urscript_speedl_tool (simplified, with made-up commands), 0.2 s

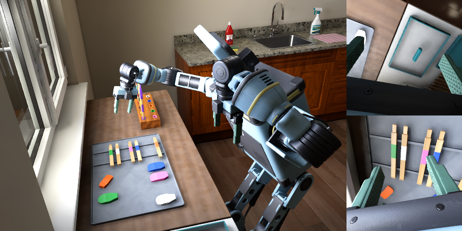R -294 687 1378, -27 96 -10, 82 28 50, 62. L 143 518 854, 0 100 0, 38 0 -92, 110. Base. Camera 903, -3 47 88, 100 6 0

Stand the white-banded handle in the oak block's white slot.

right: speedl(in_tool([-0.079, -0.073, 0.248, -0.42, -0.77, 0.70]), a=5)
right: rq_move(111)
left: speedl(in_tool([0.000, 0.000, 0.000, 0.00, 0.00, 0.00]), a=5)
left: rq_move(0)
set_base([0.000, 0.000, 0.00])
